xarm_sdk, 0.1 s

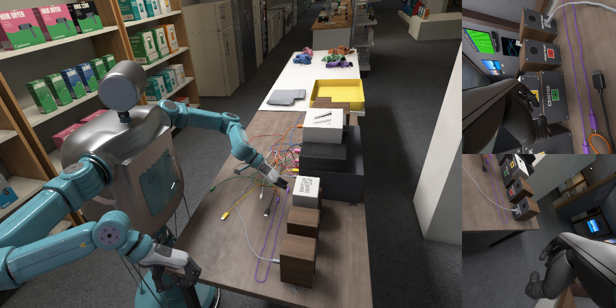R 428 -376 231, 12 -25 -96, 89 46 -1, 17, tips 17 24 107, 17 69 108, 7 44 74. L 564 199 119, 40 47 -79, -76 65 -1, 12, tips 18 -28 107, 18 -66 108, 7 -44 74. Base. Camera 741 -670 830, -34 78 -52, 94 33 -12
right.set_servo_cartesian([428.2, -376.2, 230.6, -179.6, 16.2, 117.5])
right.set_gripper_position(152)
right.move_thumb(16.9, 24.4, 106.7)
right.move_index(16.9, 69.3, 108.1)
right.move_middle(6.7, 44.0, 73.8)
left.set_servo_cartesian([564.2, 199.2, 119.5, -179.5, 38.1, -130.0])
left.set_gripper_position(107)
left.move_thumb(17.7, -27.6, 106.9)
left.move_index(17.6, -65.8, 108.0)
left.move_middle(6.5, -43.7, 74.2)
base.move(0.0, 0.0, 0.0)

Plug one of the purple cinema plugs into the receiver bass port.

right.set_servo_cartesian([428.4, -376.2, 230.6, -179.6, 16.2, 117.5])
right.move_thumb(17.0, 23.9, 107.2)
right.move_index(16.6, 69.7, 107.1)
right.move_middle(6.7, 44.0, 73.9)
left.set_servo_cartesian([562.6, 244.2, 84.5, -179.8, 38.6, -123.0])
left.move_thumb(17.8, -27.5, 107.0)
left.move_index(17.7, -65.0, 107.9)
left.move_middle(6.6, -43.7, 74.4)
